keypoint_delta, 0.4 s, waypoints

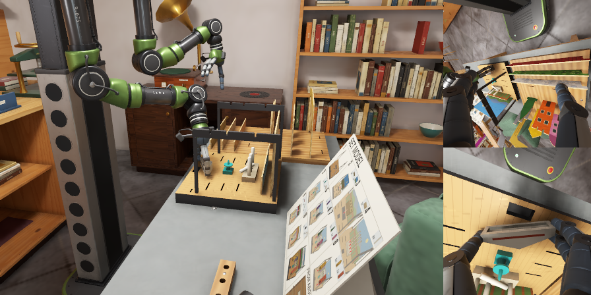R -59 494 1061, 9 100 2, -21 0 98, 104, tips 0 -61 146, 12 63 146, -12 57 147. L -35 280 1502, -12 83 -55, 51 53 68, 126, tips 0 75 146, 12 -74 147, -12 -75 147. Base. Camera 529, 0 38 93, 100 0 0

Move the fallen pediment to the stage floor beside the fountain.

R500500500502500489498500511t500493500i500507500m500508500 L500500500t500500500i500500500m500500500 B500500500
